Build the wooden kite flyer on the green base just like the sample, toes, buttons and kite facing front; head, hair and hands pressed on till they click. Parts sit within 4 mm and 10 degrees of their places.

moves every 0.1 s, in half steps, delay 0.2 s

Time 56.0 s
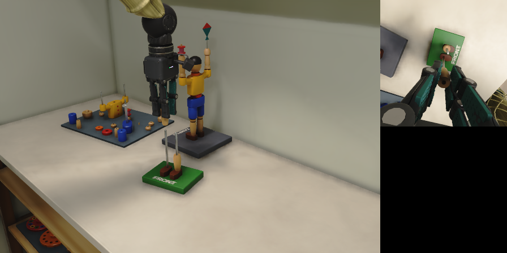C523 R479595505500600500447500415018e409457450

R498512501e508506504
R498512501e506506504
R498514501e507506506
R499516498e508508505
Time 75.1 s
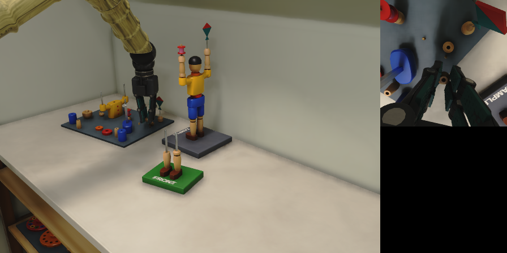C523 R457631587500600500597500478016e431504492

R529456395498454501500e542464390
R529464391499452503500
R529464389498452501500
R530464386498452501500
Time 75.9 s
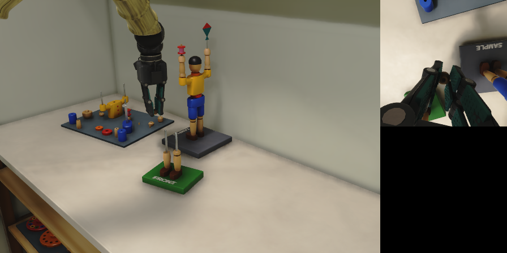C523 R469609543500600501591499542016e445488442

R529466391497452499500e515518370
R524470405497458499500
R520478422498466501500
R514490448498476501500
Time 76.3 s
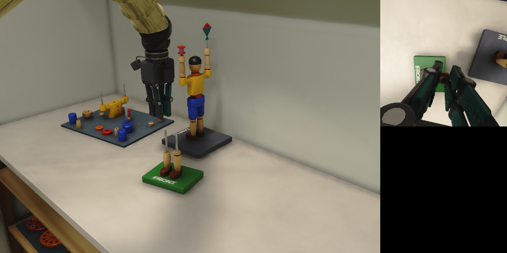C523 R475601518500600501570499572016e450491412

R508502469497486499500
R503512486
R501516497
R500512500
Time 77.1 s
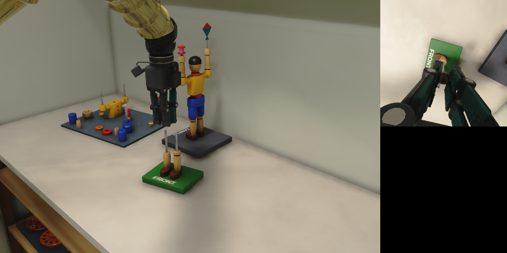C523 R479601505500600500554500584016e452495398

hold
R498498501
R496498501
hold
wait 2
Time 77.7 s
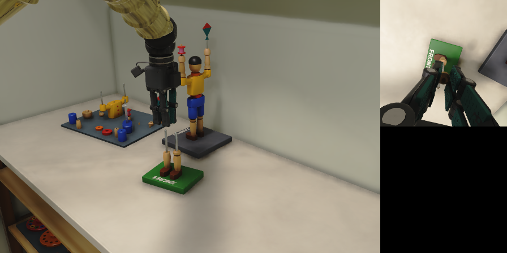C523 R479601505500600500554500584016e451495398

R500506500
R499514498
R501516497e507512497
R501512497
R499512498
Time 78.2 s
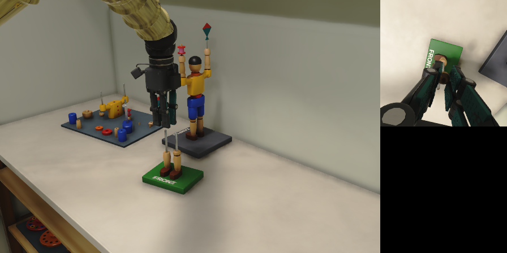C523 R479603505500600500554500584016e452496399

R498512501
R498514501
R498514501
R498510501
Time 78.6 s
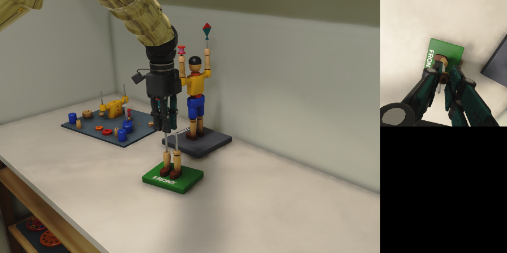C523 R479606504500600500554500584016e453497399

hold
hold
hold
R500520500
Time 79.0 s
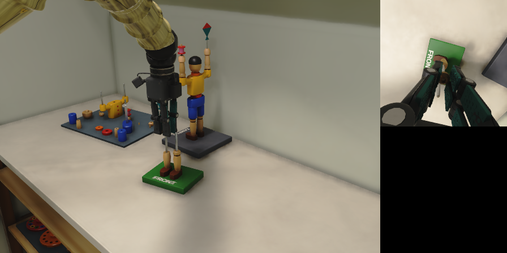C523 R479609504500600500554500584016e453498399

R500544500
R498554501e514522514
R498552501
R497538499
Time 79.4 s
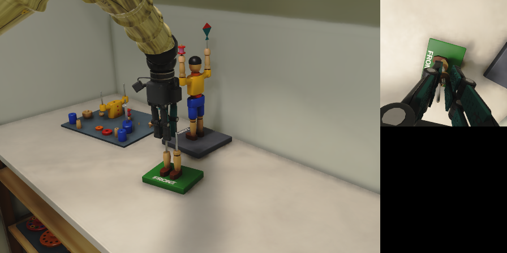C523 R479613504500600500554500584016e454499401

R498524501
hold
R498502501500500500510
hold
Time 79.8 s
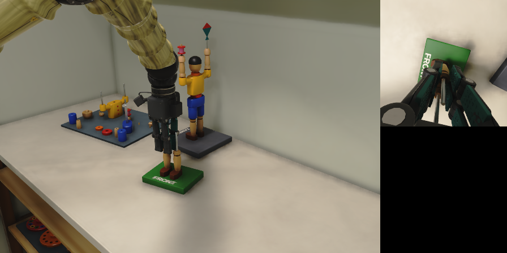C523 R479622504500600500554500584016e456502404

hold
hold
hold
hold
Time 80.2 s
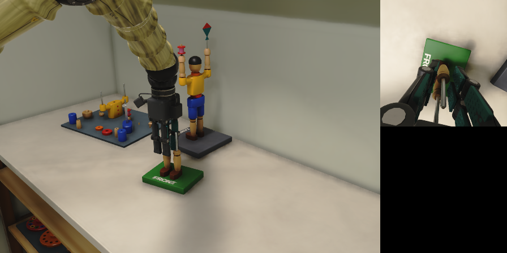C523 R479623505500600500554500584026e457502404

R500478500
R498458501
R487448505
R475450514e488482496
R460470526e490482514
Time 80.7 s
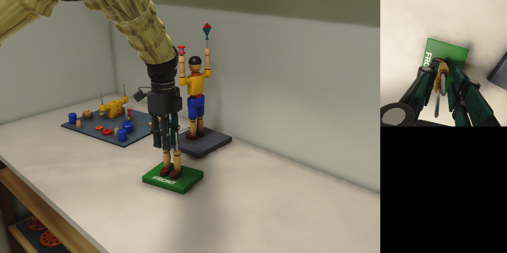C523 R479617505500600500554500584026e455501403

R446494537e493480537
R436512558500502500500e494480569
R433520577500504500503e492482593
R436524590500508500500e489486607
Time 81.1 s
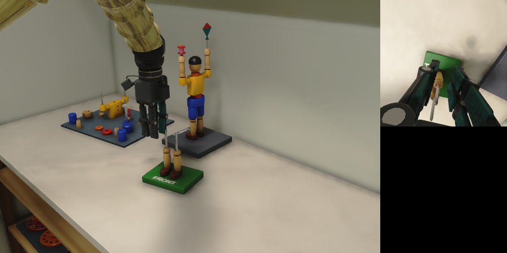C523 R469612512500600500555500584026e453496406

R442526596501510502505
R445526598501510502500
R446526601502510499500
R446524601502510499500e479510608
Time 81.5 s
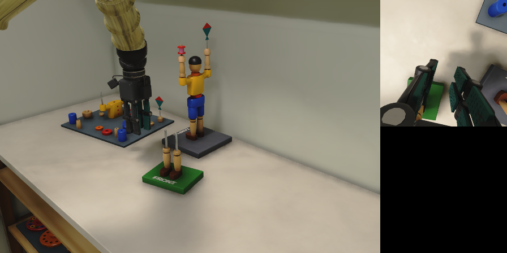C523 R456618532500600499560500580032e451493429

R446524600503510501503
R450524596503508501500
R455522590502508499500
R463518572502508499500
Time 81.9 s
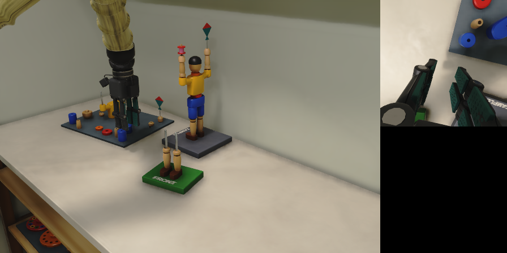C523 R444623554500600499565500576035e445494454

R472512551
R486514526503502501500e497514525
R495516510e502514512
R499514503500502500500e502510506
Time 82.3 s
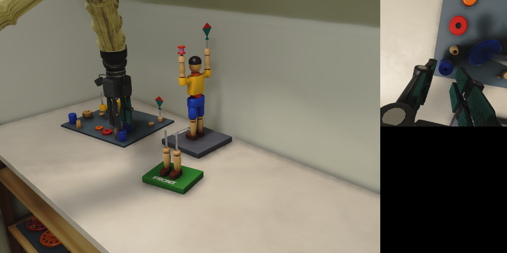C523 R436627568500600500568500573035e440497471

R498506501
R498502501
hold
hold
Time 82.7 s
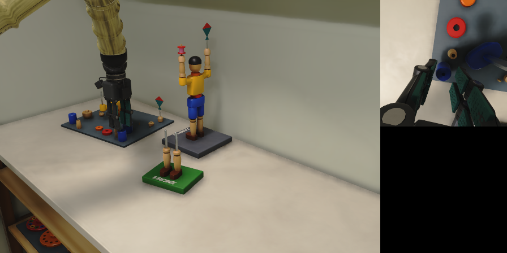C523 R436630569500600500569500572035e440499474

hold
hold
hold
R501500497
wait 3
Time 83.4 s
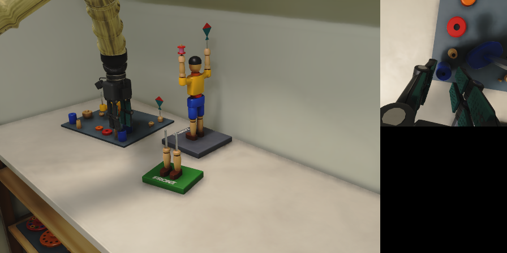C523 R436630568500600500569500572035e440499473

R498514501
R501530502
R501534502
R500526500
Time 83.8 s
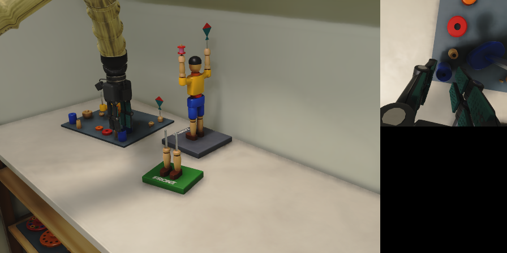C523 R436632568500600500569500572035e440500474

R499516498
R498508501
R498504501
hold
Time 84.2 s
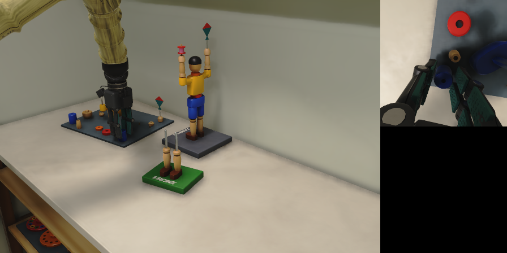C523 R436637568500600500569500572035e440502476

hold
R500498500
R500500500500500500484
hold
hold
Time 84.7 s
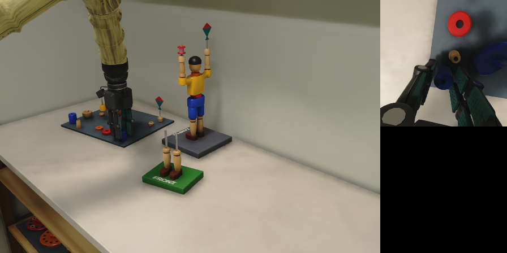C523 R436638569500600500569500572035e440503477

hold
R498496501
R498484501
R500466500500500500490
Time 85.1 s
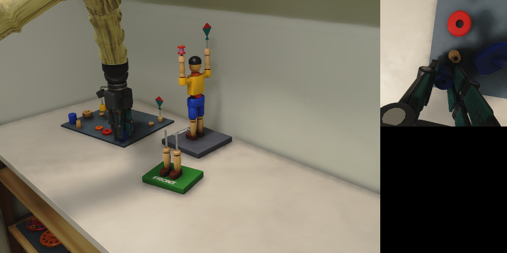C523 R436638569500600500569500572026e440503477

R504444494e503474469
R510426486e505466456
R524418467e510460434
R538418447e514462418
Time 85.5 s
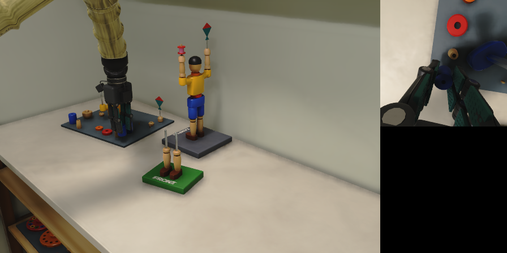C523 R437631568500600500569500572026e440499473

R554434426e522472404
R562454415e527482400
R567464411e528490398
R568466408
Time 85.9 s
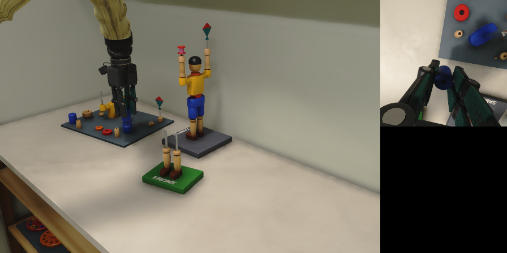C523 R445614557500600500569500572026e443491456

R567466406
R567466406e516502394
R569466406e515508392
R569466406e510510396
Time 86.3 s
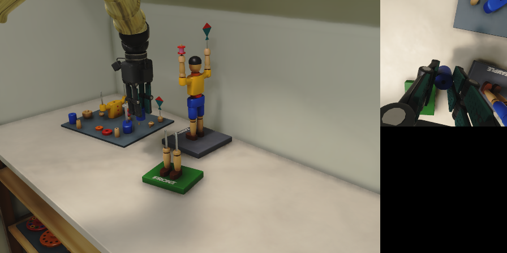C523 R460606537500600501569500572026e448489432

R570466407e507512399
R567466411e503514405
R556470421e499514419
R546478436
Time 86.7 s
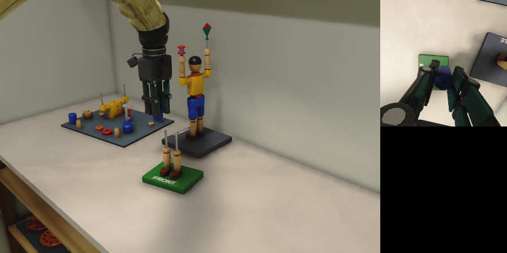C523 R475598516500600501569500572026e451492408

R531490458
R517502477
R507512491
R503516497
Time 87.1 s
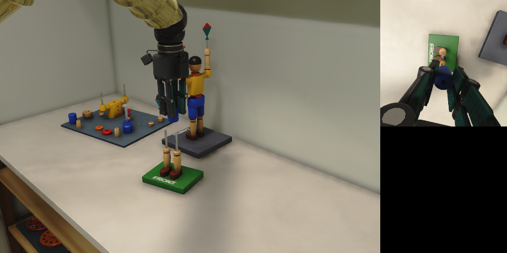C523 R485594501499600500569500572026e451495393

R500512500
R498506501
R498502501
hold
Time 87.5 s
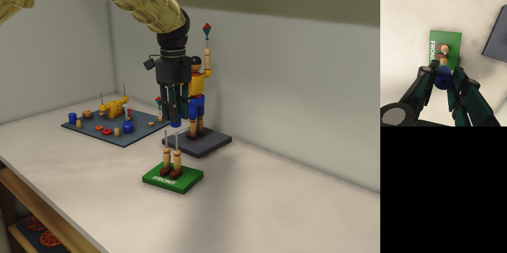C523 R486597500500600500569501572026e451496393

hold
hold
R498506501
R498512501
R498514501
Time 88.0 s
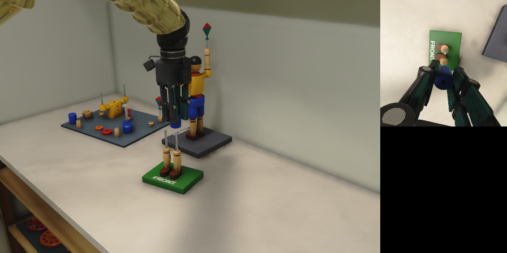C523 R486597500500600500569500572026e451496394

R498514501
R497512499
R497512499502500499500
R498514501e507512497
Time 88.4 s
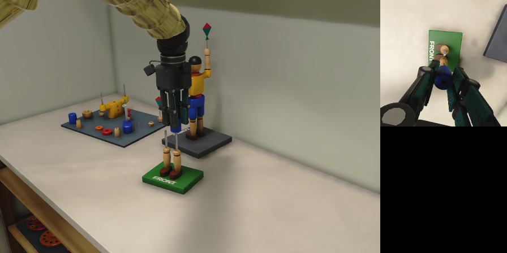C523 R486601500500600499569501572026e452497395

R500516500
R500510500
hold
hold
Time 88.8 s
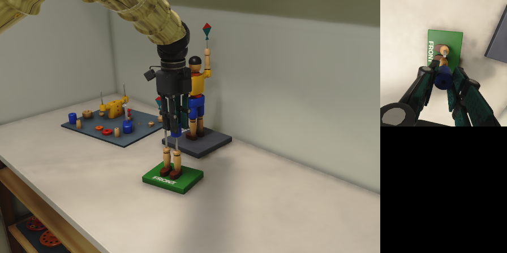C523 R487604500500600500569500572026e453499394

hold
hold
R498516501
R498534501
R498540501
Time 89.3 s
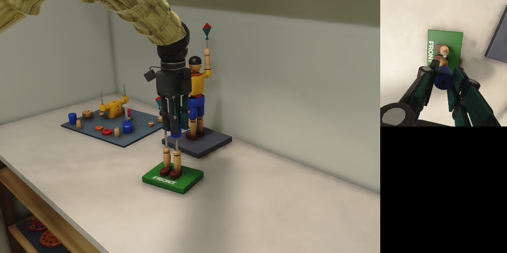C523 R486604500500600500569500572026e453499394

R498536501
R497528499e508514505
R498516501e507514502
R500506500e503506501
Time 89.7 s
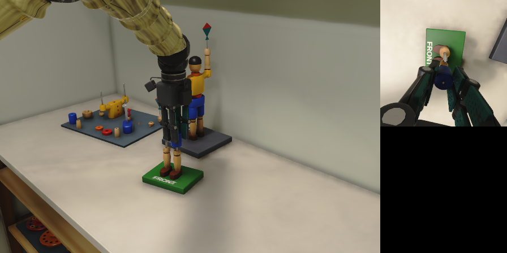C523 R486612500500600500569500572026e455501397

R500502500500500500510
R498498501500500500509
hold
hold
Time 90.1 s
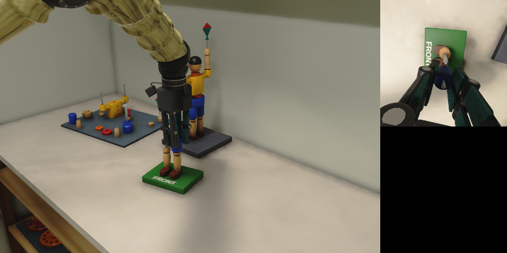C523 R487615500500600500569500572031e455502397

hold
hold
R498478501
R498454501
R493438505
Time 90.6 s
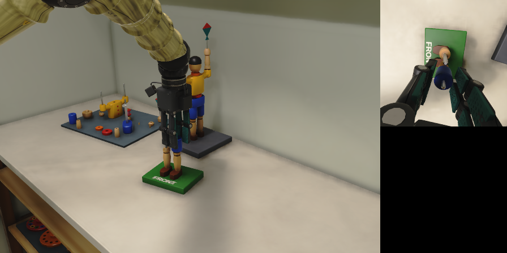C523 R486614500500600500569500572035e455502397

R486438514e488478496
R473456530e491480516
R457482546e491478540
R438504564e492476565
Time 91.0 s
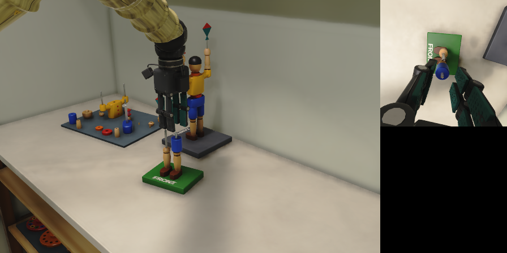C523 R484601502500600501569499572035e453498395

R424514578500498500500e492476582
R417520587e492478593
R415522587e490482598
R416522589e484484600
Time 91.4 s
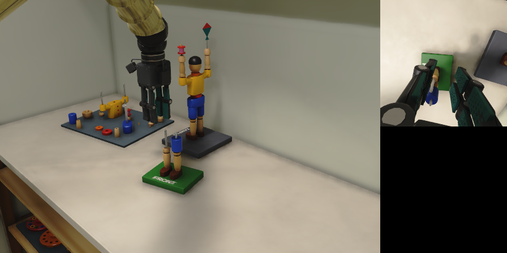C523 R470603517500600500569500573035e451492409

R414522590e480488601
R414522590e479492602
R416522589e475496603
R416522589e472500602
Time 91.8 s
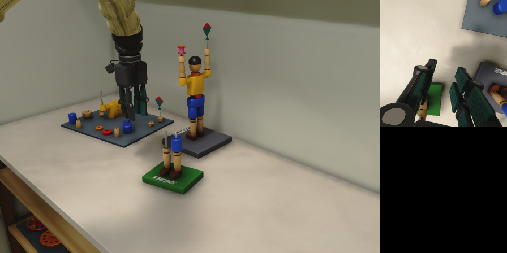C523 R452608537500600499569500573035e447488432

R414522590502498499500e468504602
R414522590
R414522590
R416522589
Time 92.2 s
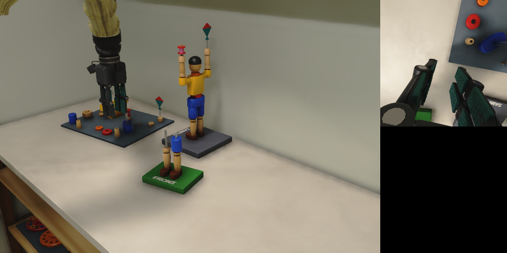C523 R433613557501600500568500573035e441488455

R416524589e459522595
R417522591
R417522591
R414522590
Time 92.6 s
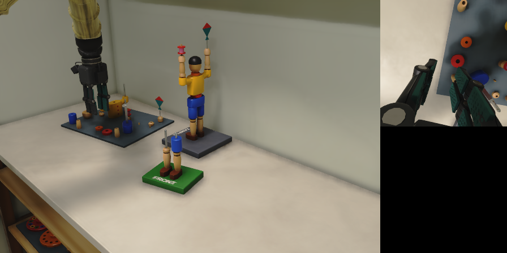C523 R414618577501600499568500573035e431490478

R416522589501498502500e448536584
R420522588e450542578
R427522583502500499500e448540573
R438516568
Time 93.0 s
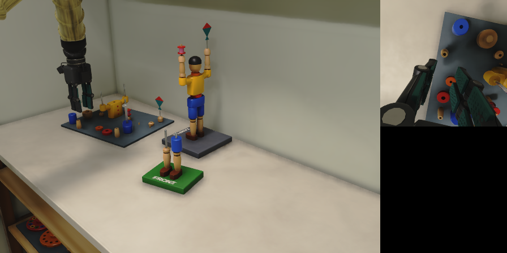C523 R396623597500600499567501574035e419497498

R453512550
R475514529
R492516512
R500512504
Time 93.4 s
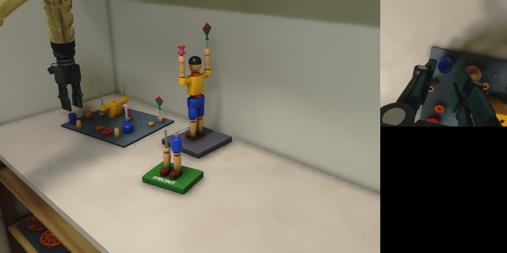C523 R383627610500600499567501574035e409504512

R500508500
hold
hold
hold
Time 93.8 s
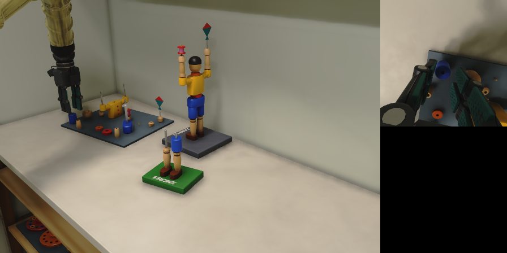C523 R383630611500600500567500574035e407506514

R498516501
R497530499
R497534499
R500526500
R500516500
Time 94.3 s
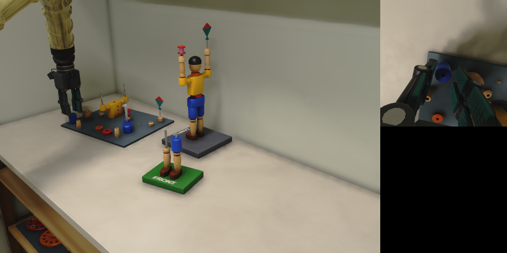C523 R383634611500600500567500574035e407508515

R499508498
R499504498
hold
hold
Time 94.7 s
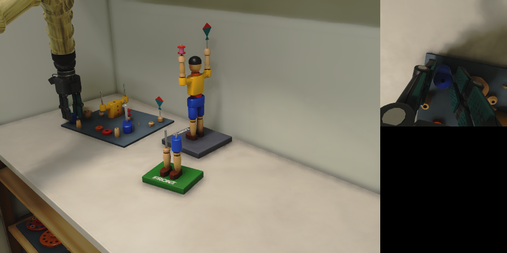C523 R383638611500600500567500574035e407510516

R498500501500500500484
hold
hold
hold
R500496500
